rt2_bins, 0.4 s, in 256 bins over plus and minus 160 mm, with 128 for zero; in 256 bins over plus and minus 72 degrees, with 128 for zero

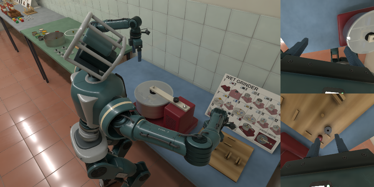R 457 -369 99, 0 1 -100, -26 -96 -1, 45. L 364 248 355, -1 1 -100, -18 -98 0, 110. Base. Camera -117 -727 952, 34 68 -65, 88 -48 -4

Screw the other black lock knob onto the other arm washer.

0 129 127 113 128 128 128 151 128 128 128 128 128 128 0 128 128 128
